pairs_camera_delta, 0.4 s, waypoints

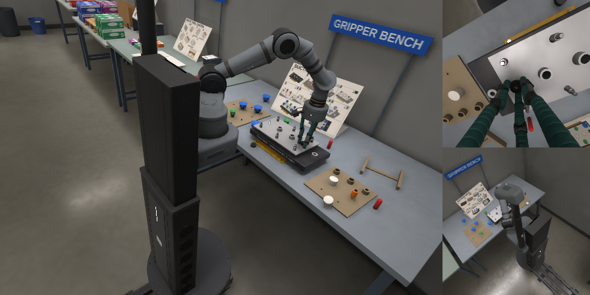R 380 -21 1199, -8 80 59, -81 -40 43, 27. Base. Camera 748, 8 -80 -59

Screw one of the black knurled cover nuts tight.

position x=+0 y=+0 z=+0 rotation rx=-4.1 ry=+43.5 rz=+32.4 grip=-6 | base forward=+0 left=+0 turn_left=+0.0
